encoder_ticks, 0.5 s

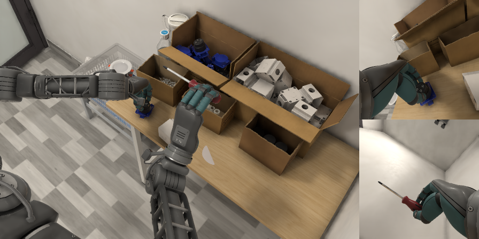R joints 53 84 -89 128 -84 -73 136, 504 -303 1022, 99 10 0, 0 8 100, 18, tips 15 31 123, 22 64 125, 4 63 124, -13 62 121. L joints 38 5 -60 90 -4 -95 77, 541 -36 753, 7 -2 -100, -94 -34 -6, 27, tips 15 -25 124, 23 -68 125, 6 -67 125, -11 -44 56. Torso joints 249. Base. Camera 91 -573 1579, 46 39 -80, 65 -76 0
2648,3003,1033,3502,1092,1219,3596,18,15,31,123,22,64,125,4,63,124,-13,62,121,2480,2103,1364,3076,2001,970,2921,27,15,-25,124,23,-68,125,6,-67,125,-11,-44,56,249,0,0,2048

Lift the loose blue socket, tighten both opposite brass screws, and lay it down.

2648,3003,1033,3502,1092,1219,3596,3,18,61,110,21,45,118,4,56,121,-12,58,120,2480,2103,1364,3076,2001,971,2921,34,15,-21,124,24,-72,125,6,-72,125,-11,-44,56,249,0,0,2048
